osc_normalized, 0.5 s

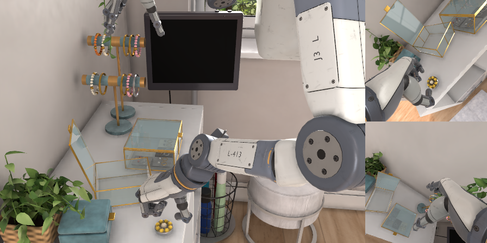R 361 -135 361, 0 0 -100, 100 0 0, 96, tips 15 -12 123, 21 106 124, 4 106 125, -13 107 122, -28 104 102. L 262 109 39, -1 0 -100, -95 30 1, 30, tips 16 -16 107, 16 -78 108, 6 -44 75, -10 -40 66, -22 -39 59. Camera 153 684 589, 11 -87 -49, -99 -12 0

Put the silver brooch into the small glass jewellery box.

[0.000, 0.000, 0.000, 0.000, 0.000, 0.000, -1.00, 0.000, 0.000, 0.000, 0.000, 0.000, 0.000, 0.000, 0.000, 0.000, 0.000, 0.000, 0.000, 0.000, 0.000, 0.000, 0.019, 0.009, -0.130, 0.000, 0.000, 0.000, 0.38, 0.000, 0.000, 0.000, 0.000, 0.000, 0.000, 0.000, 0.000, 0.000, 0.000, 0.000, 0.000, 0.000, 0.000, 0.000]
